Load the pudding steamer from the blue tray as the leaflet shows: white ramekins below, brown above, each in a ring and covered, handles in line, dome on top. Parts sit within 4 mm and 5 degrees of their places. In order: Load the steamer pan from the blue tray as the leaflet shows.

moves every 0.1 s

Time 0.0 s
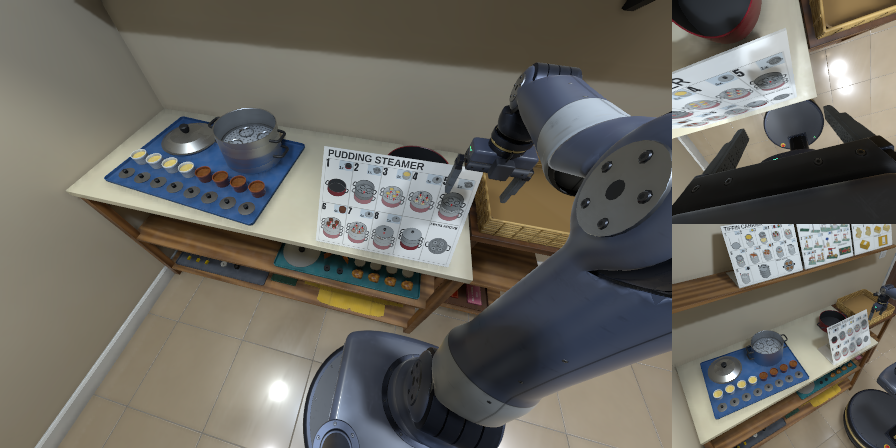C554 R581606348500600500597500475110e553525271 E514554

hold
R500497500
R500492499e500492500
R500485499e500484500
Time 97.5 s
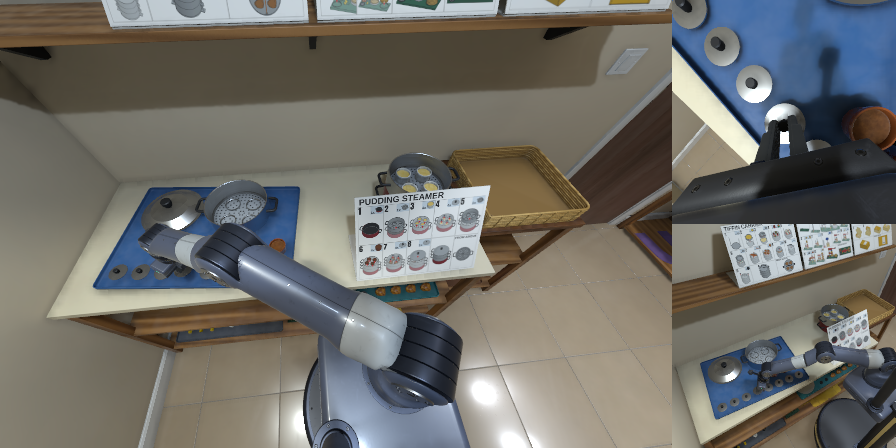C554 R371691344473595512541500591014e456598304 E494554

R508463503500502500500
R517464507500504500500
R530471512500507500500
R540481517500508500500
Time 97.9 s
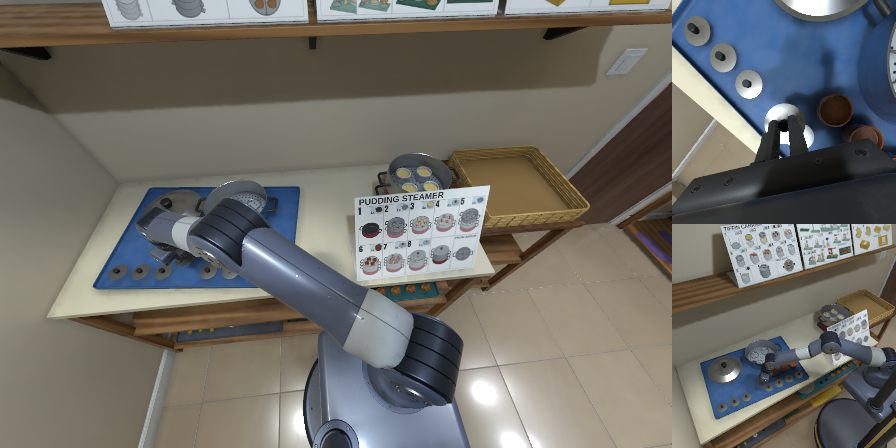C554 R381677348474595514548500588014e461583305 E494554

R547486520500508499500
R549488522500508499500
R550489522500508500500
R551489522500509500500
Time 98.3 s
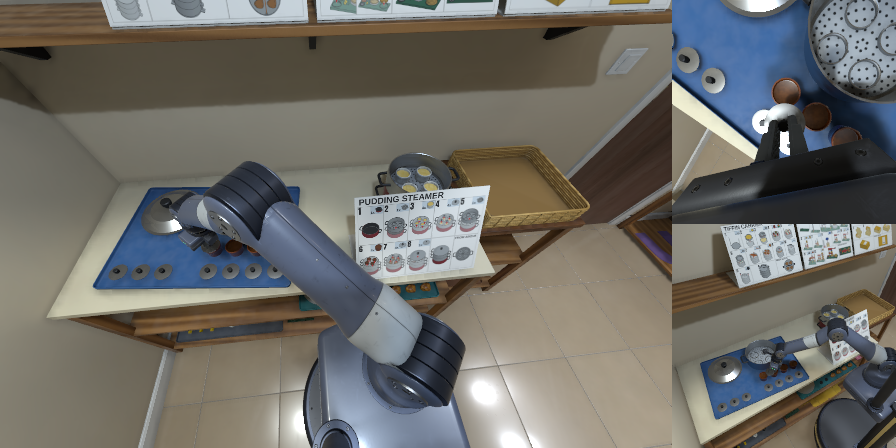C554 R402673357475595517558500581014e471568309 E494554

R551488521500509500500
R550489521500508499500
R551489522500508499500
R551489522500509500500
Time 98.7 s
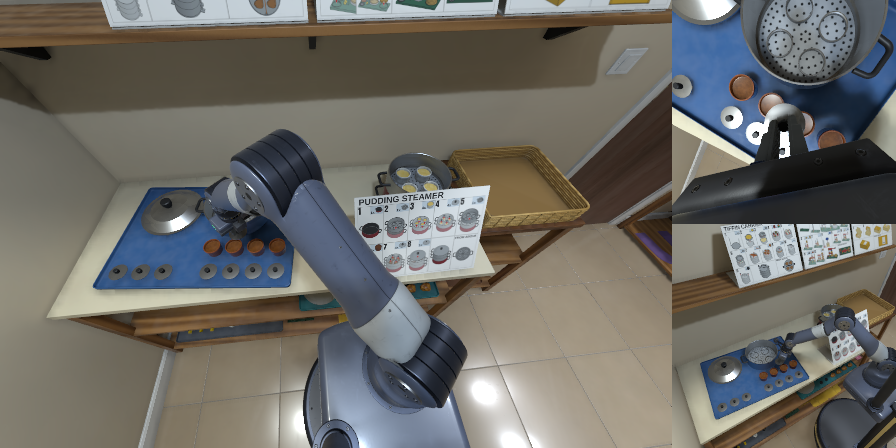C554 R423668367478596520568500573014e483558312 E494554

R551488522500509500500
R550489521500508499500
R551489522500508499500
R551489522500509500500
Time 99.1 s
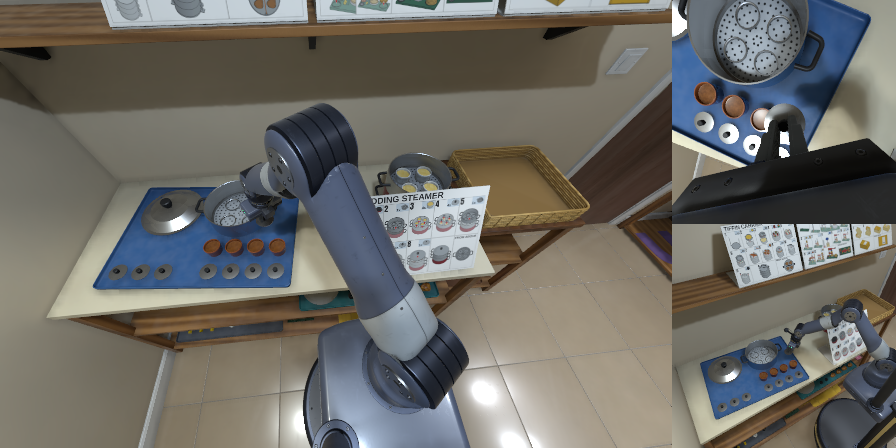C554 R445664377481596522577500564014e494551315 E494554

R551489522500509500500
R551489521500508500500
R550489521501508500500
R550489521501509499500
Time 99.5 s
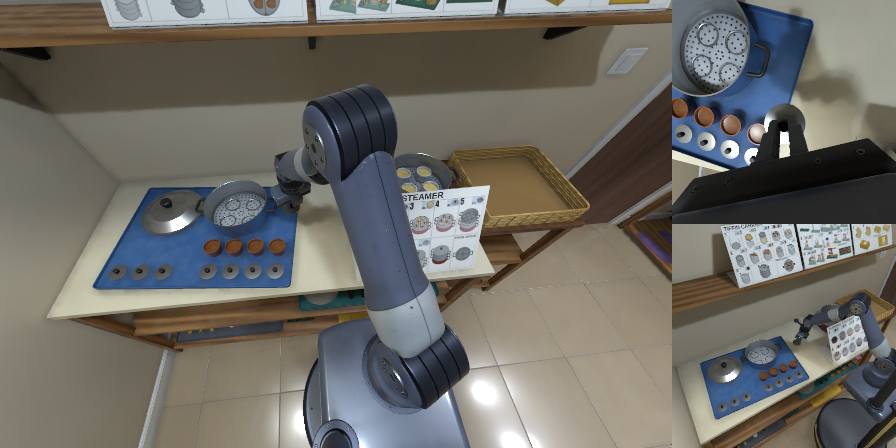C554 R467659386484595525584500554014e506546318 E494554

R550488521500509499500
R551489521500508500500
R552489522500508500500
R550490521500508500500
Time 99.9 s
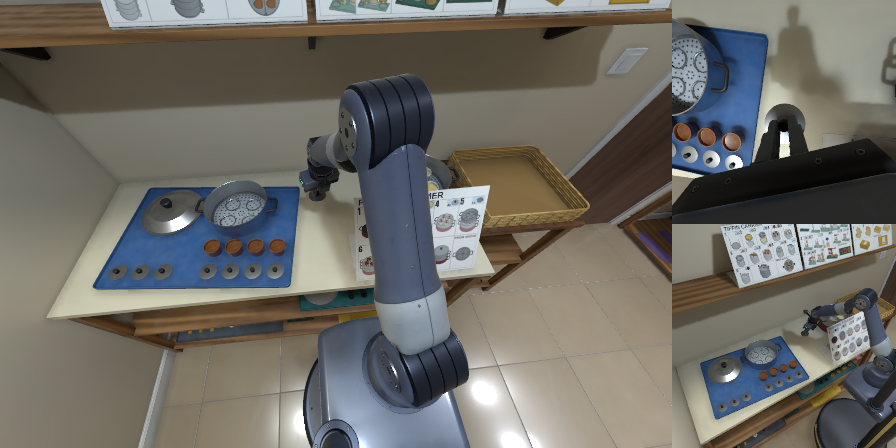C554 R489655396487596526590500543014e516543320 E494554

R550489521500509500500
R551489521500509499500
R551491522500509499500
R551494522500508500500
